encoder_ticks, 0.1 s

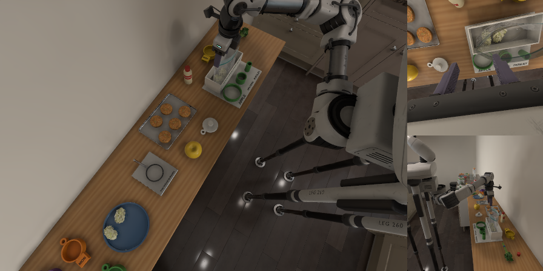R joints 78 105 -71 111 -71 98 41, 656 -146 1133, 7 -1 -100, -8 -100 1, 63. Torso joints 687. Base. Camera 527 347 1700, 10 -30 -95, -91 -41 3
2940,3247,1237,3312,1235,3167,2517,63,687,0,0,2048

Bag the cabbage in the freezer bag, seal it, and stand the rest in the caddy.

2899,3256,1238,3390,1220,3117,2610,70,688,0,0,2048
